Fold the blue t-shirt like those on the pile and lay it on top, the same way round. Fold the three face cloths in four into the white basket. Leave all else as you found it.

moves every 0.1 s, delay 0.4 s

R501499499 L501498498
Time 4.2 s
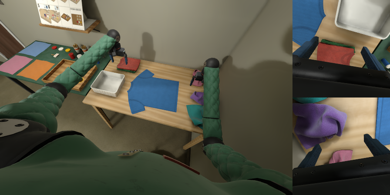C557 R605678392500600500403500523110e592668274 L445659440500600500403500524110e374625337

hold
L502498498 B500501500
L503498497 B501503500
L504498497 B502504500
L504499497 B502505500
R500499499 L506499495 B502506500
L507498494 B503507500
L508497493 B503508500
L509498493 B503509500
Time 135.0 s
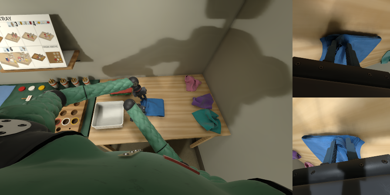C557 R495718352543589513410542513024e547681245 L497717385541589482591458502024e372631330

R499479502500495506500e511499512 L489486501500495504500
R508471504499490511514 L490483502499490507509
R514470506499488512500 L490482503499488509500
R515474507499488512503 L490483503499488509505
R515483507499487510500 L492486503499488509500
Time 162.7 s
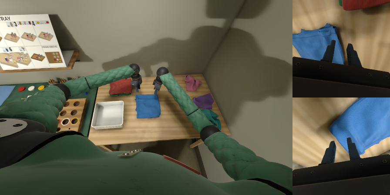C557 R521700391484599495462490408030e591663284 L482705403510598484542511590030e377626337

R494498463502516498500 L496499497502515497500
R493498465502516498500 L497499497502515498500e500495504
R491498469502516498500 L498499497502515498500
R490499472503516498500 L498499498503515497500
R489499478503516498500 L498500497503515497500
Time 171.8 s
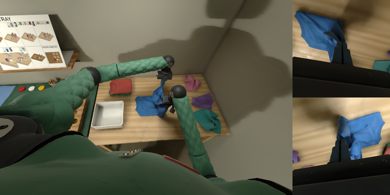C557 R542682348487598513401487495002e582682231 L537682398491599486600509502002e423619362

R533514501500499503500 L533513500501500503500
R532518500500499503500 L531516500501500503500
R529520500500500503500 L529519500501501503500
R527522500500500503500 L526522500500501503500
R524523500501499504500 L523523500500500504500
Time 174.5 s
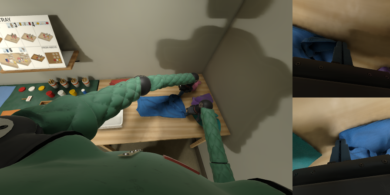C557 R582722350466593512406466493002e596679217 L577722399470594486595530498002e490623349

L494497499
L497497499
L500497499
L503496499
L504494499
L505490499
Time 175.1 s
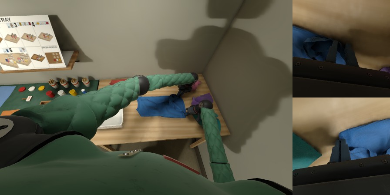C557 R582722350466593512406466493002e596679217 L576721399470594486595530498020e488623350

L506486499500499499505
L503479497501494495500
L498474495501489491506
L494476495501487489500
L495480494501487489500
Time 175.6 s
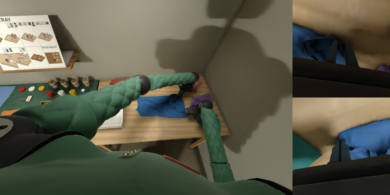C557 R582722350466593512406466493002e596679217 L578718399470594486595530498020e490622350

R499499499 L495485494502486493500e478505504
L495489495503484496503
L495492494502483498500
L492494494502483498500
L491494493502484498500
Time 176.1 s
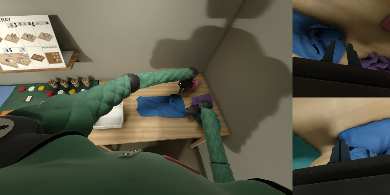C557 R582722350466593512406467493002e597679217 L578707397489598484597514519030e470625355

L489494494502483498503
L488495493503483498500
L487496494503484498500
L487496493502484498500
L487497493502484498503
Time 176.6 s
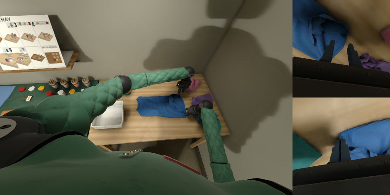C557 R582722350466593512406466493002e596679217 L574703394498599486586508550036e457630355

L487497493502484499500
L487497494502486499500
L490498495502490499500
L492498497501493499500
L496499497500496499500
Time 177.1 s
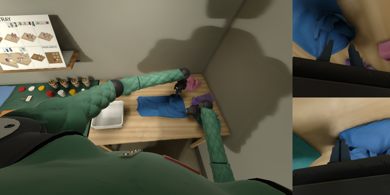C557 R582722350466593512406466493002e597679217 L568702391505600492567503574039e446636352

hold
hold
hold
L498498499
hold
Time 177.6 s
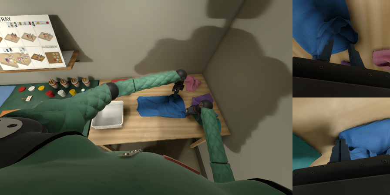C557 R583722350466593512406466493002e597679217 L565702389508600495555500584039e441638350

L498499500501497500500
L497500502501494501500
L496501504500491501500
L496502505500489501500
L495503505500487502500
L494502506501486502500
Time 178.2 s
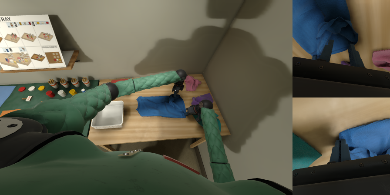C557 R583722350466593512406466493002e597679217 L564702390507600496552500585039e441639349

L494502505501485501500
L494503505500485501497e505501499
L494503505500486502500
L495502506501485502500
L495503506501485502500
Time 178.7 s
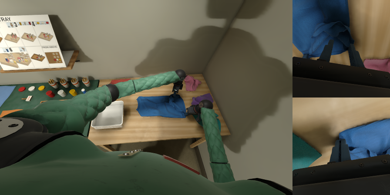C557 R583722350466593512406466493002e597679217 L562704393505600498531501595039e441641347

L494502506500486502500
L494502505500487501500
L495502504501488501500
L496501504501491501500
L497500503500494501500
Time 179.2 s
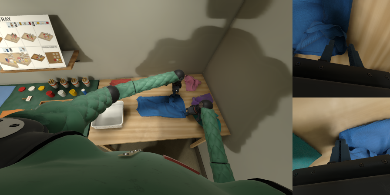C557 R583722350466593512406466493002e597679217 L559706397502600499503501600036e443642346

hold
L498499499500499500500
hold
hold
hold
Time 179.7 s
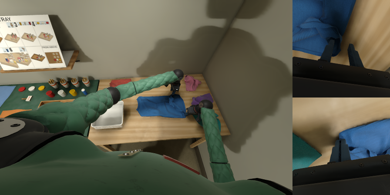C557 R583722350466593512406466493002e597679217 L558708399500600500485500599036e444643345

hold
hold
L498499500
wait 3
L501506495500500500496
L502514492
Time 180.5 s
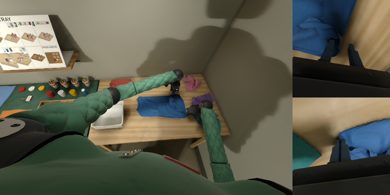C557 R583722350466593512406466493002e597679217 L557708399500600500485500599036e443643345

L502518494
L501516498
L499514499
L499512499
L499507499
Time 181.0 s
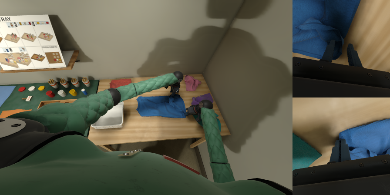C557 R583722350466593512406466493002e597679217 L558714397500600499485501599032e445645343

hold
hold
L499498500500500500490
L499498500500500500490
L499498499501500500490
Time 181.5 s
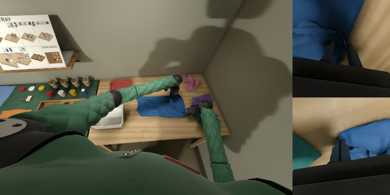C557 R582722350466593512406466493002e597679217 L558719397500600500485500599032e446646342

hold
L499499499500500500503
hold
L499498499500500500490
L498498499500500499490
L498498499500500499490
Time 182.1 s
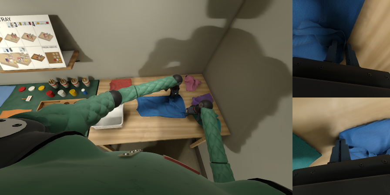C557 R583722350466593512406466493002e597679217 L558719397500600500485500599025e446646342

L499499499500500500496
L500498500500500500503
hold
hold
L499499499500500500491
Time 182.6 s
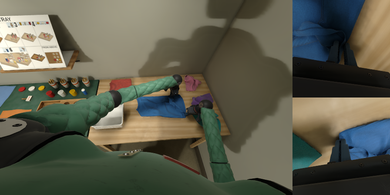C557 R583722350466593512406466493002e597679217 L558719397500600500485500599015e445647342

L499499499500500500491
L499498499500500500496
L499498499500500500503
L499498499500500500497
L499499499500500500494
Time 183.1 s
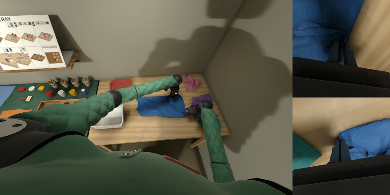C557 R583722350466593512406466493002e597679217 L558719397500600500485500599009e446646342

L499499499500500500494
L498498499500500500505
L498498499500500500495
hold
hold
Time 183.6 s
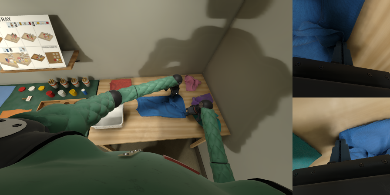C557 R583722350466593512406466493002e597679217 L558719397500600500485500599002e446646342

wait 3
L500498500
R499497499 L501493501
R500495499501500500500 L502488502
R500493499502500500500 L504483503500501499500
R500492498502500500500 L505480504
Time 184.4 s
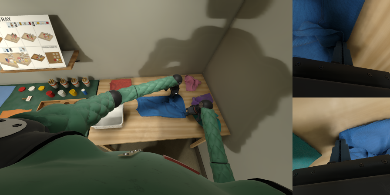C557 R583722350466593512406466493002e597679217 L558719397500600499485501599002e446646342

R500491498502500500500 L507481507499501500500
R500491498502500501500 L509486508
R500490498502500501500 L510491509499502500500
R500490498502500500500 L511493510498503500500
R500490498502500500500 L512494511498503500500
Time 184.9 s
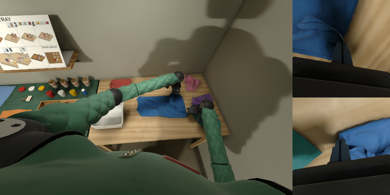C557 R583719350466593515406467492002e597678215 L561711400501600499486501599002e448644344

R500490498502500500500 L513495512499502499500
R500490498502500500500 L514495513499502499500
R500490498503500500500 L514495515499503500500
R500490498 L516496516499503500500
R501490498502500500500 L516497517499502499500
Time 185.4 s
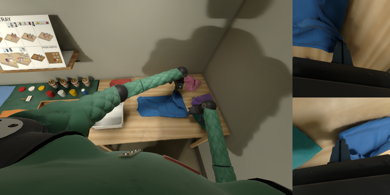C557 R583714349465592518406466491002e598678213 L568708406500600495490505599002e457639347

R501491498502500500500 L516497516499502499500
R500492498502500500500 L515497515499502500500
R499493498 L511497512499502500500
R499495499501500500500 L507498508
R499497499 L503497504
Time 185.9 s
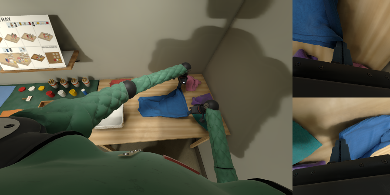C557 R584710348465591522406467489002e598678211 L577707415501600492495508600002e472632350

hold
R499498499
hold
hold
hold
